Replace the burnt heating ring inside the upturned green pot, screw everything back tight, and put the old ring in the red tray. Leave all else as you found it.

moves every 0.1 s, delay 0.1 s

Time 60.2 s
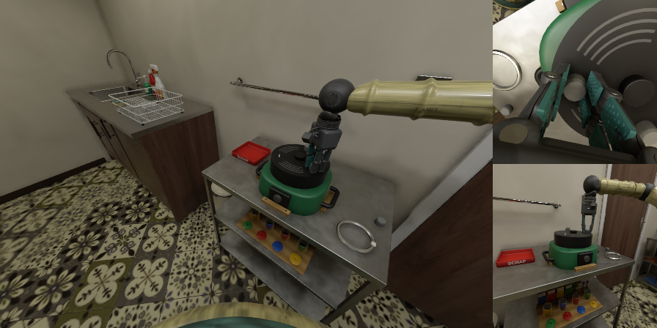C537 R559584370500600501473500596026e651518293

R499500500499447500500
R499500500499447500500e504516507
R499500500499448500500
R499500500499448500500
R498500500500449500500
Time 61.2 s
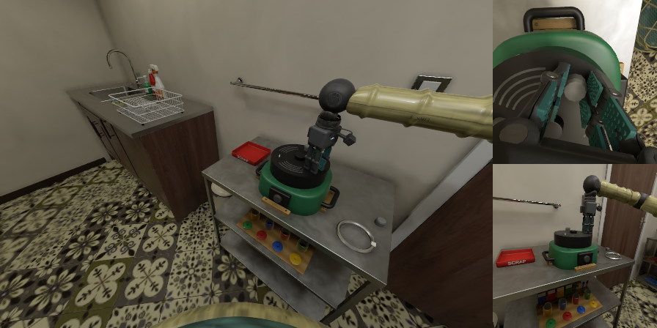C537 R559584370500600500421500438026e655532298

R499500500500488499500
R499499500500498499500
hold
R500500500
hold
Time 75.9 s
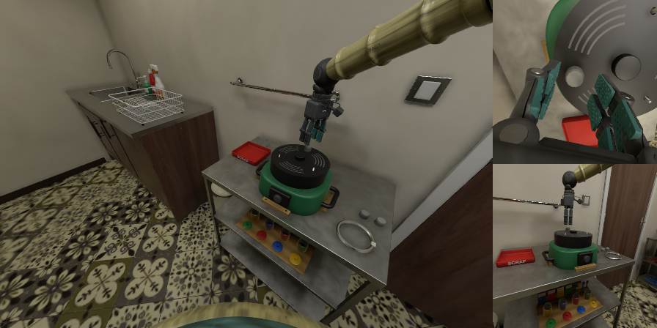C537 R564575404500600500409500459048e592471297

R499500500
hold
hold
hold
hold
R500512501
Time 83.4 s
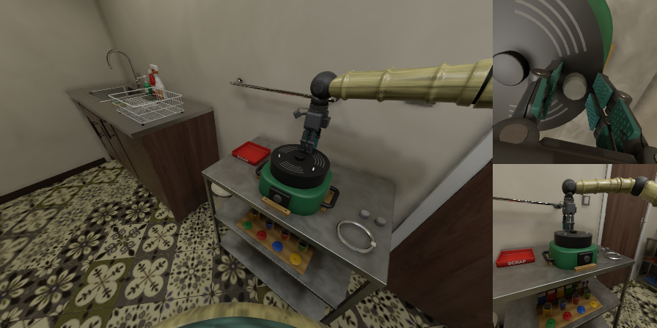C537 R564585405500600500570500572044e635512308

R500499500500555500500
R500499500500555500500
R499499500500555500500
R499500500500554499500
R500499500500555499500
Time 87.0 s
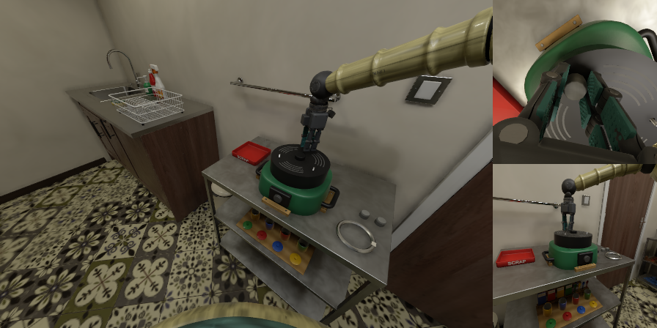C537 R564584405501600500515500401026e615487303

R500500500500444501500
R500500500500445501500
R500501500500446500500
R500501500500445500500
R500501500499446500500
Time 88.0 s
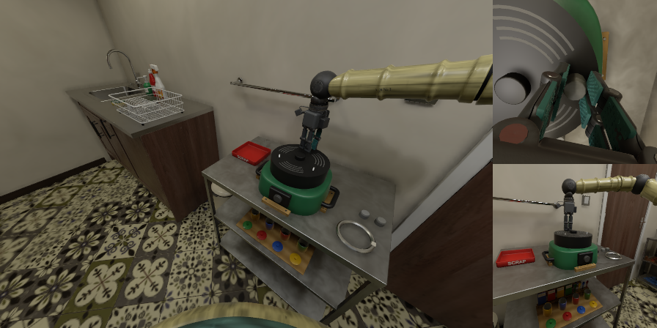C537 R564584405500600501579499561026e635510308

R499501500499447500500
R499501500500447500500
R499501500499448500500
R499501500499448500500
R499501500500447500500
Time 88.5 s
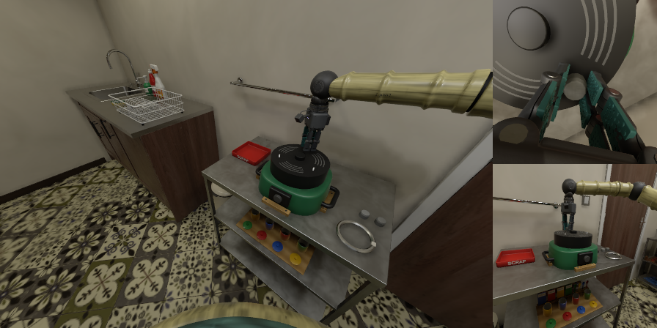C537 R564584405500600500492500600026e639519310

R499501500500448500500
R499501500499448500500
R499501500499448500500
R499501500500448500500
R499501500500447500500
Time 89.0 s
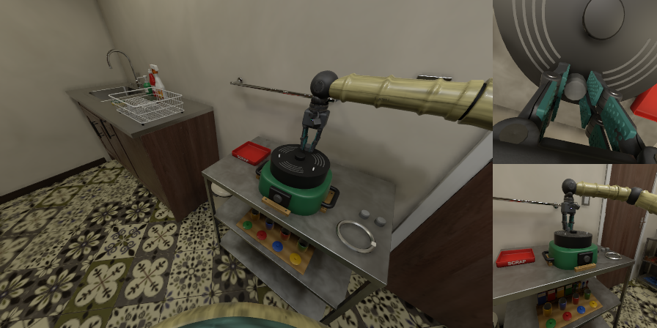C537 R564584405500600500413500549026e641526312

R499501500499448500500
R499501500500448500500
R499501500500448500518
R499501500500461500500
R499500500500483500500
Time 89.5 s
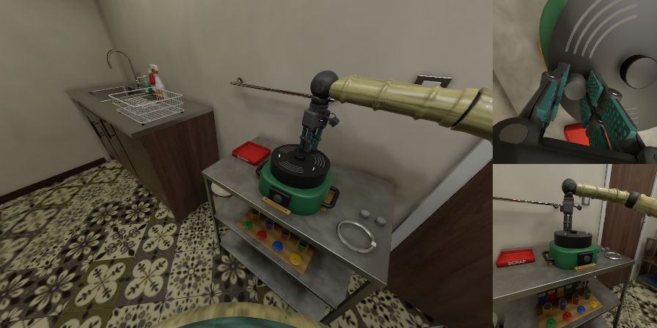C537 R564584405500600500411500454030e643532314

hold
hold
hold
R500500500500503500500
R499500500500521500500
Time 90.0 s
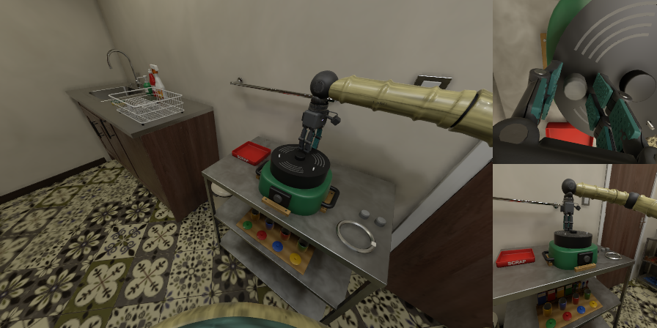C537 R564584405500600500419500441044e643533314

R499500499500542499500
R499500499500551499500
R499499500500551500500
R500499500500552500500
R500500500500552500500
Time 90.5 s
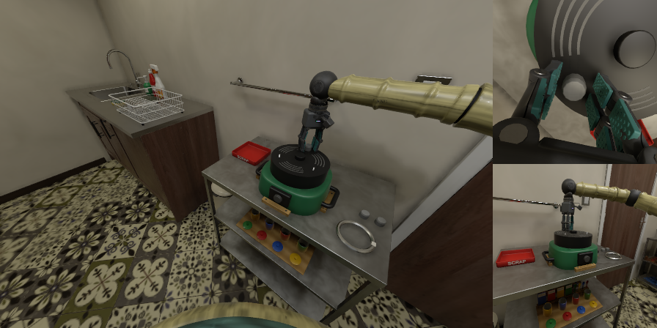C537 R563584405500600500400500508044e642528313

R500500500501552500500e498491497
R500499500501553500500
R500499500500552500500
R499500500500551500500
R499500500500552500500
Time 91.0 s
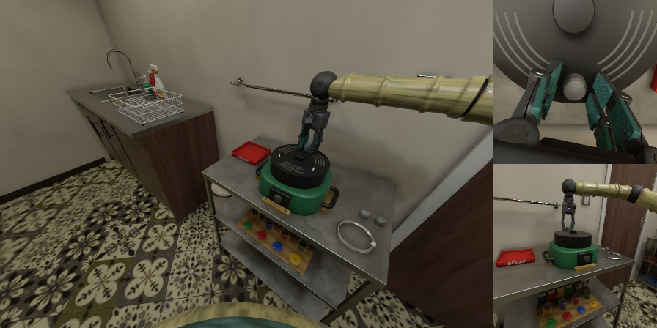C537 R564585405500600500452500588044e640522311

R500500499500552500500
R500499500500552500500
R499499500500552500500
R499499500500552500500
R500499499500552500500
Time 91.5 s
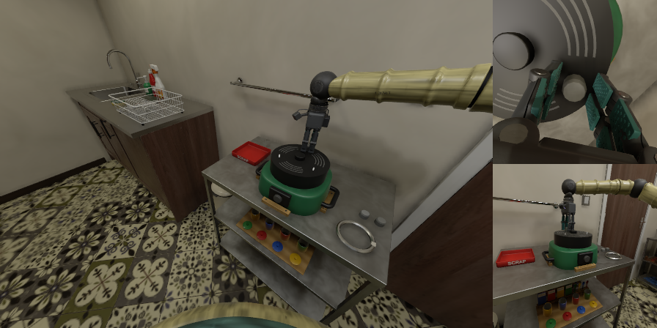C537 R564585405500600500546500589044e636514309

R500499500500554499500
R500500500500555499500
R499500500500554500500
R499499500501554500500
R500499500500555500500
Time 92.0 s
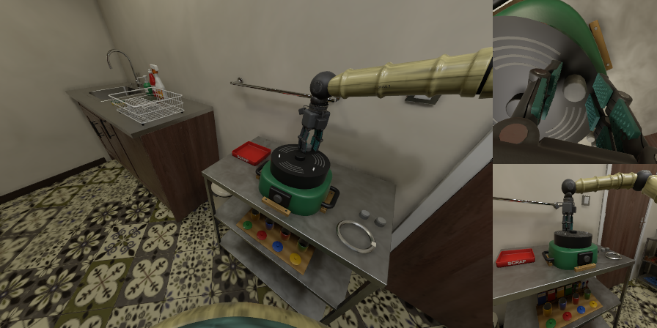C537 R564585405500600500600500508044e630504307

R499499500500554500500
R500500500500554499500
R500500499500555499500
R499499500500556500500
R499499500500557500500
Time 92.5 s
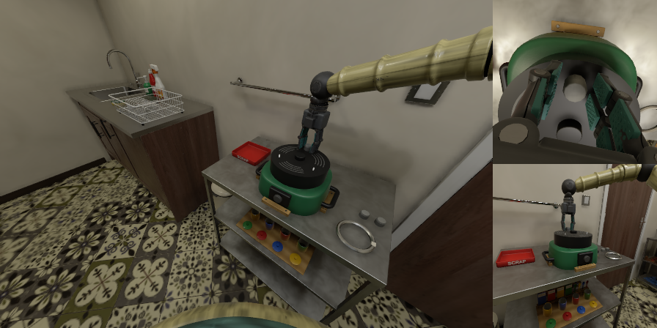C537 R564585405500600500548500412044e618490304

R500500500500556500500
R500499500500556499500
R500499500500557499500
R499499500500556500500
R500499500500552500500
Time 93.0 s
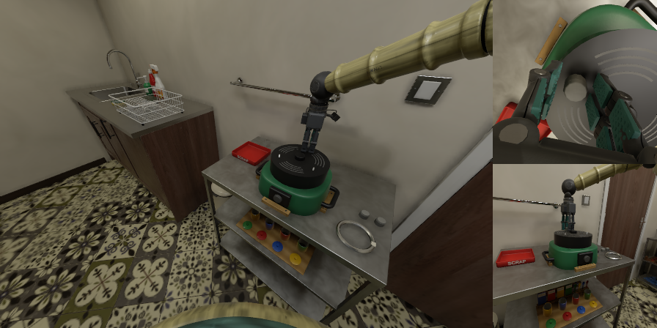C537 R564585405500600500455500411044e605480302

R500499499500547500500
R499500500500532499500e471487497
R499500500500512499500
R500500500500502500500
hold
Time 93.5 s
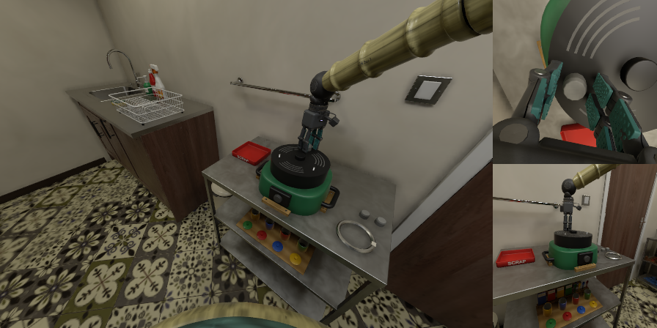C537 R564584405501600500409500459044e591473300

hold
hold
hold
R499500500
hold
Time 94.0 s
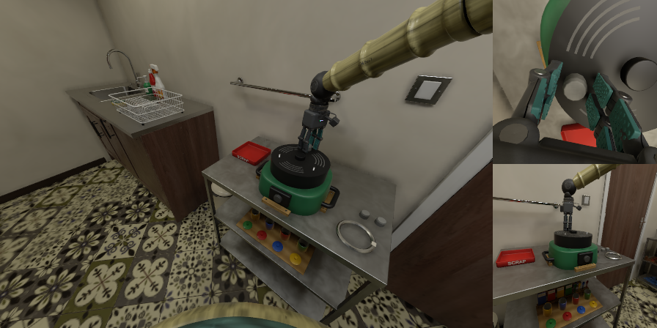C537 R564585405500600500409500459044e591473300

hold
hold
R500500500500500500460
R500500500500500500460
R500500500500500500460
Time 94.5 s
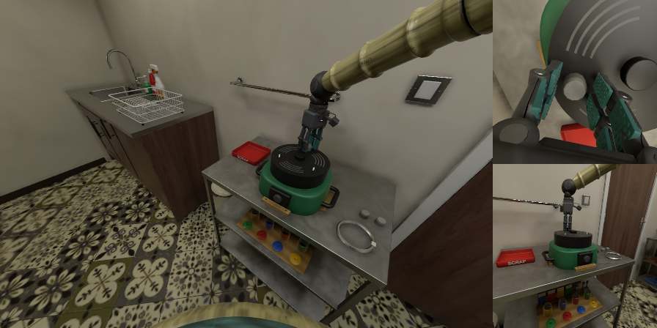C537 R564585405500600500409500459044e591473300

R500500499500500500470
R499500499500498500500
R499500499500481500500
R499500499500458500500
R499500499500445500500
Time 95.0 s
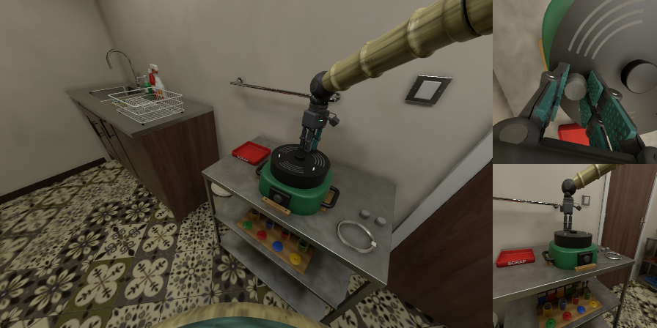C537 R564585405500600500414500449026e594474300

R500500499500442500500
R500500500500442501500
R500500500500443501500
R500500500500443501500
R500500500500442501500e527523505
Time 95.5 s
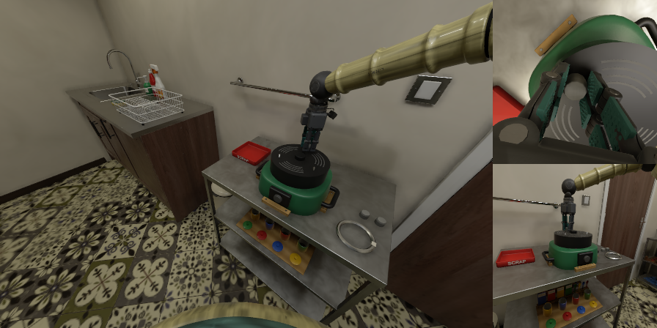C537 R563584405501600500501500400026e613485302

R500500500500443501500
R499500501499444500500
R499500501499445500500
R499500501499446500500
R499500501500445500500
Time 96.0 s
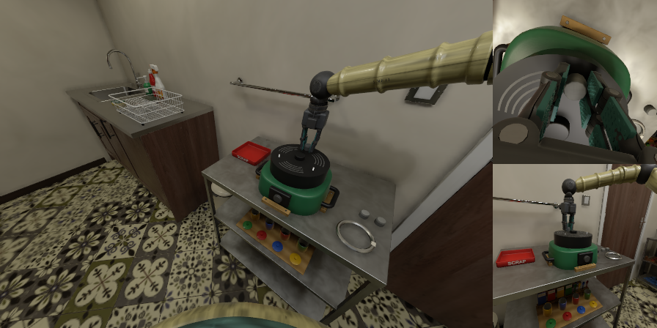C537 R563584405500600500592500462026e627500306

R499500501500445500500
R499500501500445500500
R498500501499445500500
R499500501499446500500
R498500501500446500500
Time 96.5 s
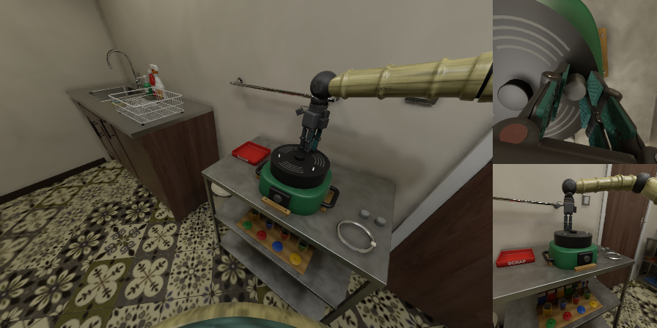C537 R564584405500600500586500551026e633509308

R498500501500448501500
R498500501500448501500
R498500500500447500500
R498500500500447500500
R498500500500448500500
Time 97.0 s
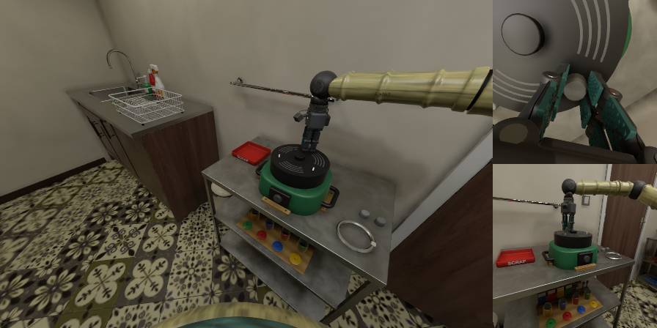C537 R564584405500600500503500600026e638518310

R498500500500448500500
R498500500500448500500
R498500500500448500500
R498500500499448500500
R498500499499447500500
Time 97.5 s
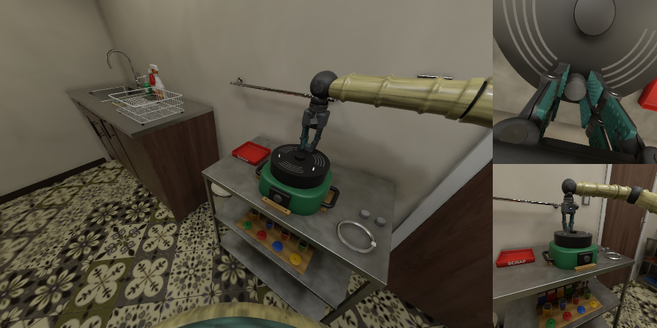C537 R564584405500600501419500559026e641525312

R498500499500448500500
R498500499500447500500
R498500499499447500500
R498500499499452500518
R498500499500470500500
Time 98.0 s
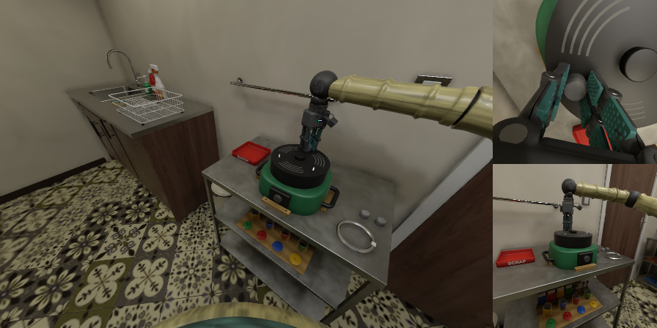C537 R564584405500600500407500464026e642531314

R499500500500489500500
hold
hold
hold
R499499499
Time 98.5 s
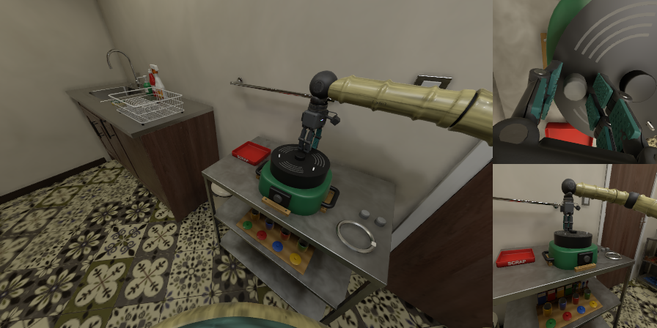C537 R563584405500600500419500441044e643532314

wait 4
R500500500
R501500500
hold
hold
hold
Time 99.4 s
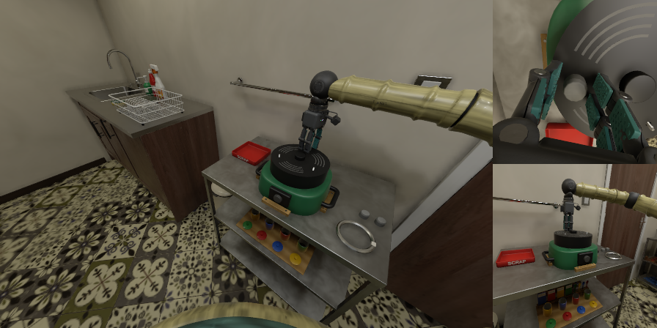C537 R564584405500600500419500441044e643532314

R499499500500522500500
R499499500500544500500
R499499500500552500500
R500499500501552500500e499492497
R500500500501552500500
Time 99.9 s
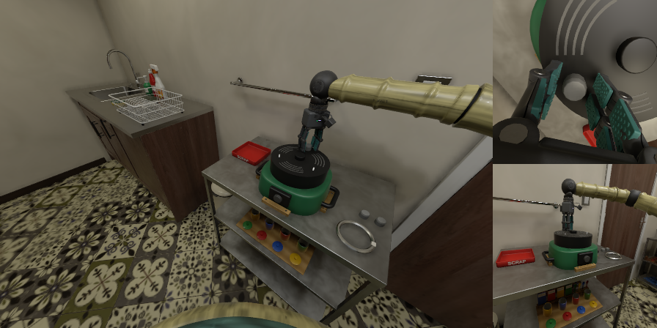C537 R563584405500600500400500498044e642529313

R500500500500552500500
R499499500500552500500
R499499499500552500500
R500499499500553500500
R500500500500552500500
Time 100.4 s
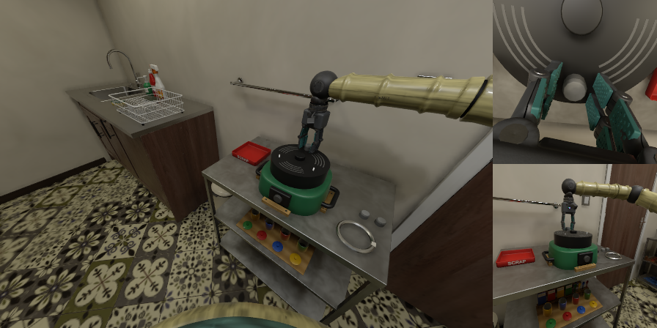C537 R564584405500600500444500583044e640523311

R500500500500551500500
R499500500500552500500
R500499500500553500500
R500499500500552500500
R500499500500551500500
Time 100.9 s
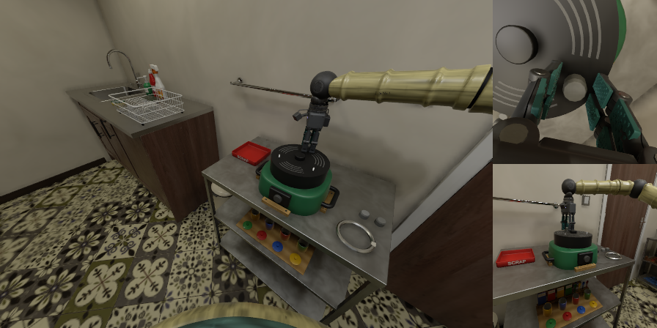C537 R564584405500600500546500589044e636514309

R499500500500552500500
R499499500500554499500
R499499499500555499500
R500499499501555500500
R500500500501554500500
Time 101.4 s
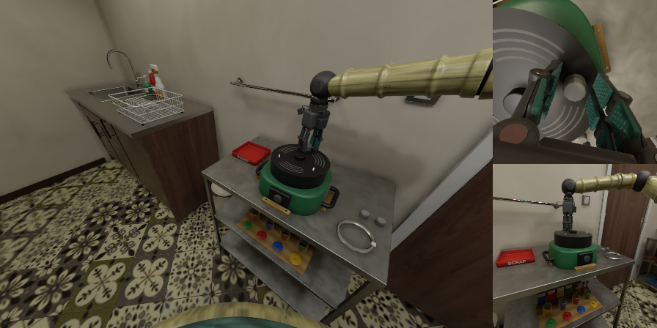C537 R564584405500600500598500518044e632506307

R500500500500554500500
R499499500500554500500
R499499500500555500500
R499499499500555500500
R500500500500556500500
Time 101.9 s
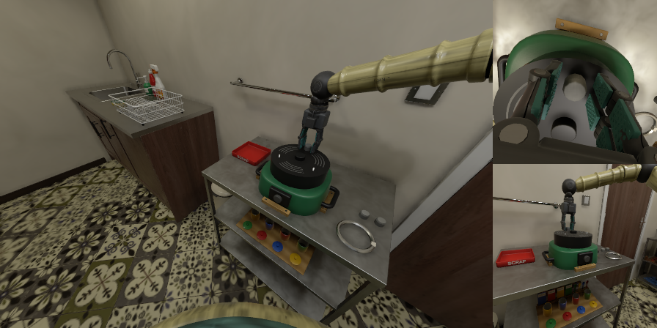C537 R564584405500600500566500425044e623495304

R499499500500557500500
R499499500500558500500
R500499500500557499500
R500499500499556500500
R499500500500556500500
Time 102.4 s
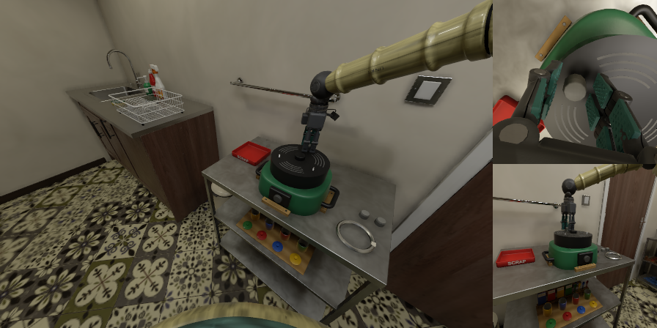C537 R564584405500600500466500406044e609482302

R500500500500553500500
R499499499500548500500
R500499500500531500500e472487498
R500499500500512499500
hold
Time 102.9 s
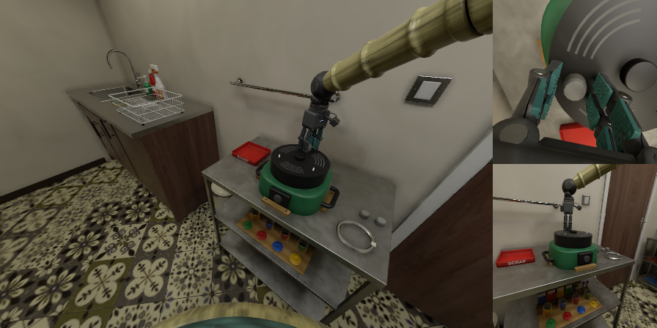C537 R564584405500600500409500459044e591472300

R500500500500500500500
R500500500500500500460
R499500500500500500460
R499500500500500500460
R500500500
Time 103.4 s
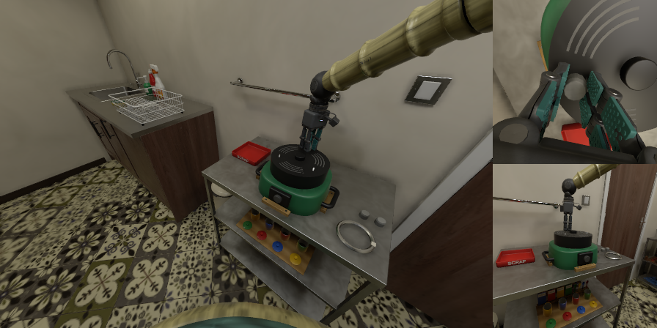C537 R564584405500600500409500459026e590472300

R500500500500498500500
R500500500500480500500
R500500500500458500500
R500500500500445500500
R500501500500443500500
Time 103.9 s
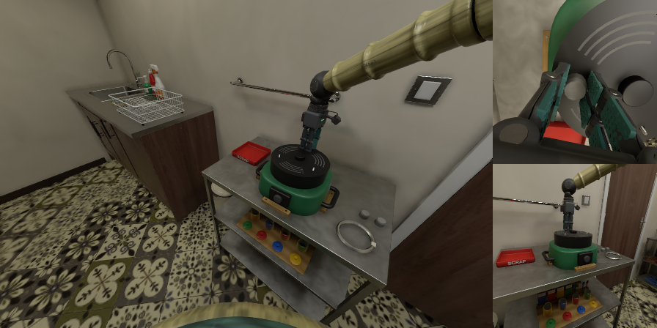C537 R564584405500600500433501426026e597475300

R500501500500442500500
R500501500500442501500
R500501500499442501500
R500501500499443500500
R500501500499444500500
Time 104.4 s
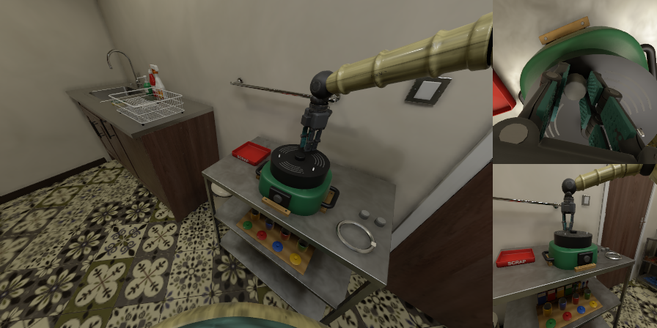C537 R564584405501600500534500406026e616488303

R500501500499444500500
R500501500499445500500
R500501500499445500500
R500501500499445500500
R500501501499444500500
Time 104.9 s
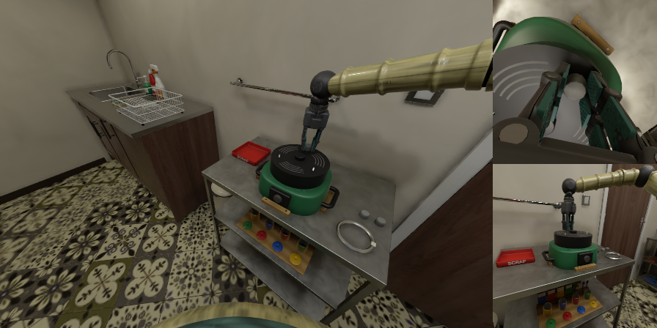C537 R564584405500600501598500482026e628500305

R500501501499445500500
R500501501500445500500
R500501500500445500500
R500501500500446500500
R499501500500447500500
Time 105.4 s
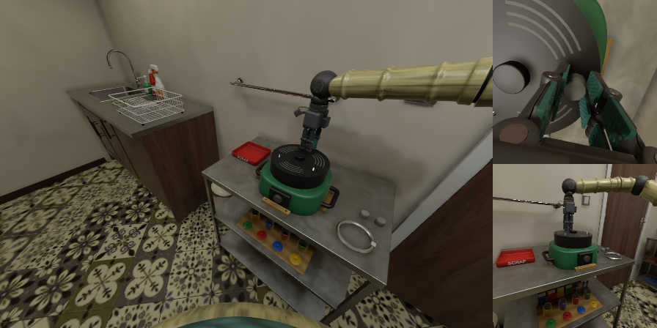C537 R564584405500600500566500575026e635511308

R499501500500448500500
R499501500500448500500
R499501500500447500500
R499501500500447500500
R499501500500447500500
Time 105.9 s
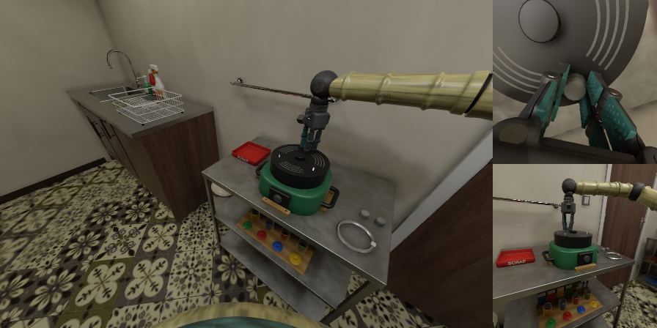C537 R564584405500600500474500597026e639519310

R499501500500448500500
R499501500500448500500
R499501500500447500500
R499501500500447500500
R500501500500448500500
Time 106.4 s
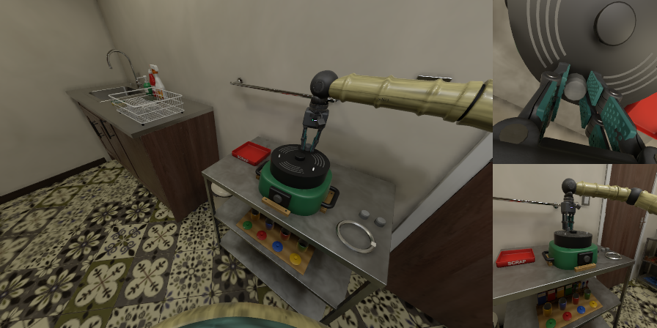C537 R564584405500600500405500532026e641526312

R500501500500448500500
R500501500500447500500
R500501500500451500500
R499499500500469500500
R499497500
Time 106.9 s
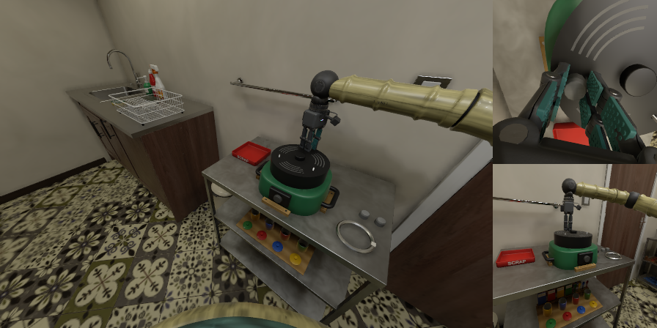C537 R564584405500600500417500444026e643532314

hold
hold
hold
R502487497500513500500
R506476491500528500500
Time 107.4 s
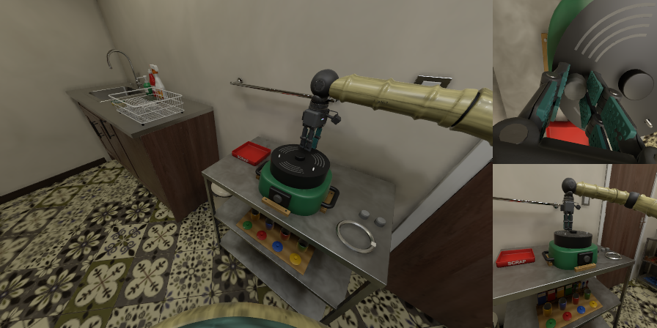C537 R564583405500600500418500443026e643532314

R518478474500540499500
R530489459500546500500
R537496451500549501500e536500452
R537500449499551501500e535504450
R535504450499551500500e532505450
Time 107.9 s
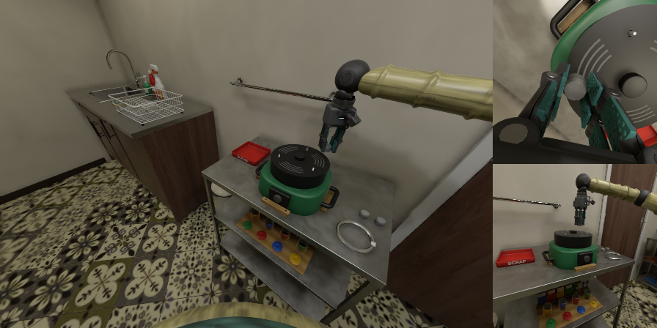C537 R577575387500600501402499520026e653527297

R535508450499551500500e531510449
R534519453499550500500
R531532459499550500500
R524545468499551500500
R516553477499551500500
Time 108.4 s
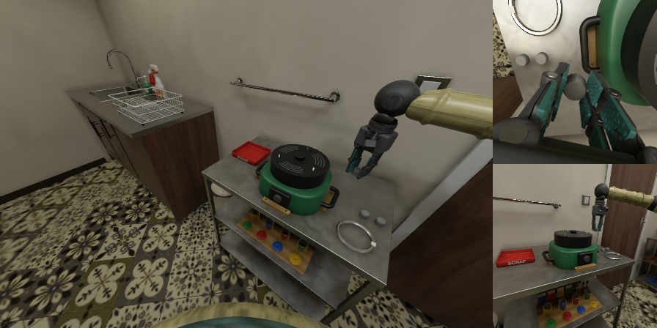C537 R595586362500600501460499592026e670534270

R509559487499551500500
R504560494500550500500
R501554498500548500500e503516503
R500546499500545500500e502514505
R499532500500528500500e501509505
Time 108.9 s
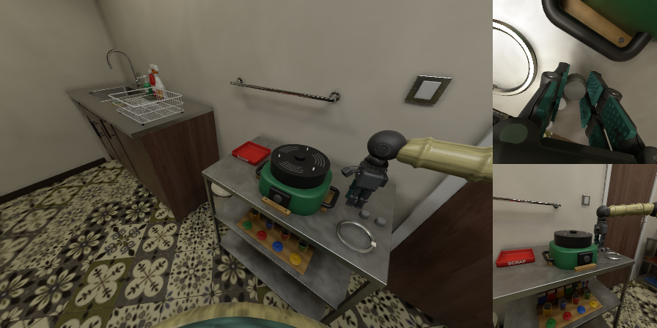C537 R599617357500600500550500587026e675544264

R499518500501510500500
R499508499
hold
R500503500
hold
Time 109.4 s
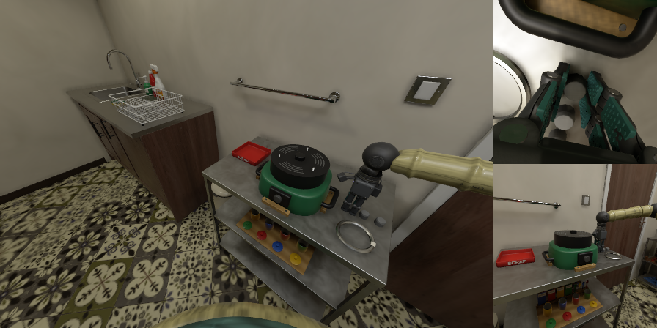C537 R599624357500600500564500577026e675547265

hold
R500502500
R500501500500500500518
R500500500
hold
hold
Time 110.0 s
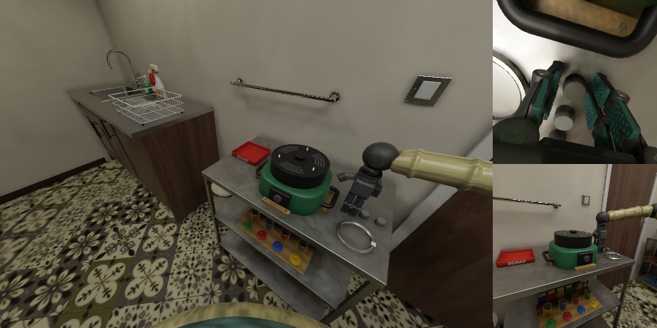C537 R599624357500600500564500577045e675547265

R499496500500499500500
R499481500500496500500
R499464500500492500520
R499450500500483500500
R497445501500475499500
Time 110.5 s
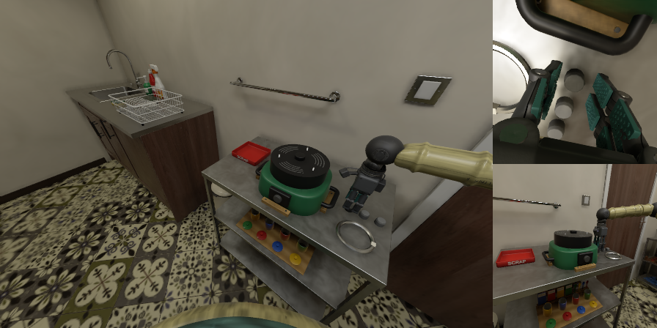C537 R599613357500600500556500583056e675543263

R493443504500472499500
R487446509500472500500e490480511
R478451515499472500500e486478522
R470458520499472500500
R461468526500471500500
